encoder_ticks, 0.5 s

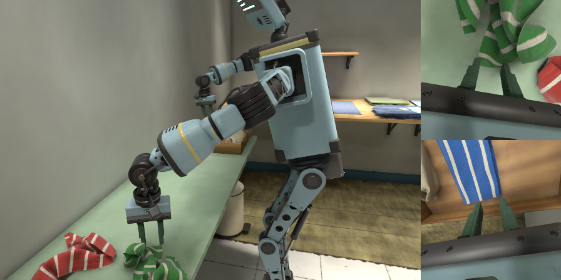R joints 109 53 -111 94 99 -76 -51, 467 -324 112, -14 6 -99, 99 -1 -14, 30. L joints 93 86 -108 70 101 -61 96, 324 699 33, 0 0 -100, 91 43 0, 36. Torso joints 485. Base. Camera -32 1307 548, 27 -91 -32, -96 -28 -3
3291,2653,787,3118,3174,1180,1467,30,3101,3029,818,2842,3193,1354,3141,36,485,0,0,2048

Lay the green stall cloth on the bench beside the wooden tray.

3291,2651,787,3117,3174,1180,1468,30,3064,3003,804,2814,3223,1398,3132,36,485,0,0,2048
